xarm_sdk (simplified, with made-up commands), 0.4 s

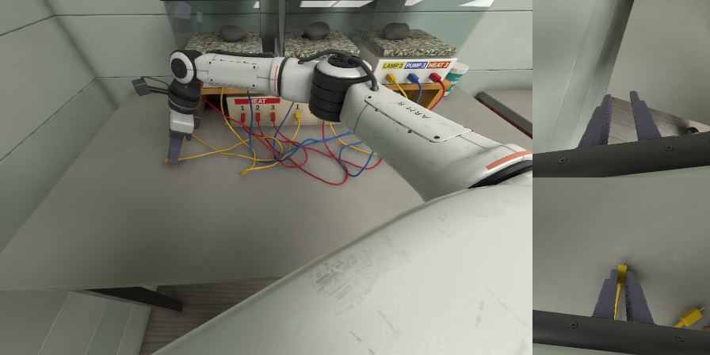R 611 29 23, 8 45 -89, 99 -17 0, 13. L 416 380 215, 38 0 -93, 0 -100 0, 30. Base. Head -27 51. Camera 138 -34 417, 56 -29 -78, -45 -89 0
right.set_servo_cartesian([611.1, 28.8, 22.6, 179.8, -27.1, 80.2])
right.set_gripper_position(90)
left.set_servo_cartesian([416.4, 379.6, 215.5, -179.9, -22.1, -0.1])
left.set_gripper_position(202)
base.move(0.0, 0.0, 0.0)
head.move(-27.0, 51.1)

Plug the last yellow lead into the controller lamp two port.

right.set_servo_cartesian([604.8, 27.7, 90.9, 180.2, -27.2, 63.8])
right.set_gripper_position(0)
left.set_servo_cartesian([415.9, 379.5, 215.4, -179.9, -22.2, -0.1])
